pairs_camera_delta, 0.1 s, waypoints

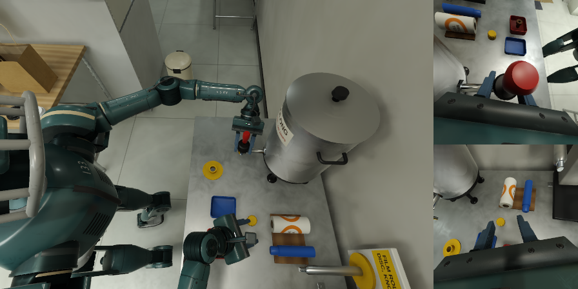R 98 260 601, 64 16 75, 32 83 -46, 48. L 100 19 774, -14 94 32, -98 -18 8, 43. Base. Camera 839, 1 -48 -87

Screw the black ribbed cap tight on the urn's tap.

R: position x=+0 y=+0 z=+0 | L: position x=+0 y=-1 z=+1 rotation rx=+0.1 ry=-0.1 rz=-0.4 grip=+14
